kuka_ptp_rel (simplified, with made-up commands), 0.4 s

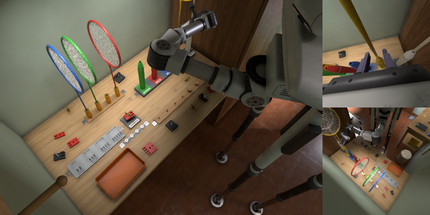R joints -2 101 97 123 135 82 81, 597 -433 265, 66 -38 -65, -50 -86 0, 36. Torso joints 657. Base. Camera 455 554 1092, 12 -51 -85, -97 -23 0

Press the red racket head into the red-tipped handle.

PTP_REL {A1 -6.44, A2 1.43, A3 -3.32, A4 7.85, A5 -2.90, A6 1.56, A7 -0.22}
SET_torso({t1 -1.2})
